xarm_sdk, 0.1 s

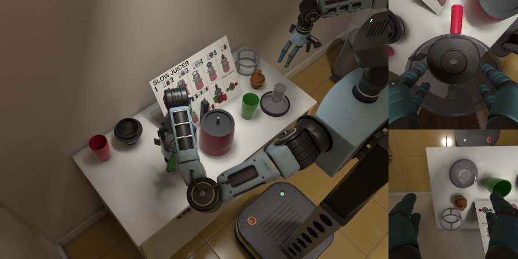R 421 -240 292, 0 0 -100, 0 100 0, 112, tips 19 -66 131, 19 66 131, -19 66 131, -19 -66 131. L 427 373 277, 1 1 -100, -81 -58 -1, 84, tips 18 51 132, 19 -49 132, -19 -48 132, -19 50 132. Base. Camera -91 741 1337, 40 -35 -85, -64 -77 1
right.set_servo_cartesian([420.7, -240.0, 292.2, -179.9, -0.1, 180.0])
right.set_gripper_position(850)
right.move_thumb(18.6, -65.9, 131.1)
right.move_index(18.6, 65.7, 131.2)
right.move_middle(-18.6, 65.7, 131.2)
right.move_ring(-18.6, -65.7, 131.2)
left.set_servo_cartesian([427.4, 372.5, 277.2, -179.4, 0.3, -54.5])
left.set_gripper_position(638)
left.move_thumb(18.5, 50.6, 132.0)
left.move_index(18.6, -49.4, 132.1)
left.move_middle(-18.6, -48.2, 132.3)
left.move_ring(-18.6, 50.4, 132.0)
base.move(0.0, 0.0, 0.0)

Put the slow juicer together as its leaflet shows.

right.move_thumb(18.6, -65.8, 131.2)
left.set_servo_cartesian([405.2, 307.6, 301.5, -179.9, 0.0, -73.0])
left.set_gripper_position(850)
left.move_thumb(19.5, 71.8, 125.1)
left.move_index(18.6, -76.4, 123.1)
left.move_middle(-18.6, -81.2, 120.3)
left.move_ring(-18.6, 73.4, 125.0)
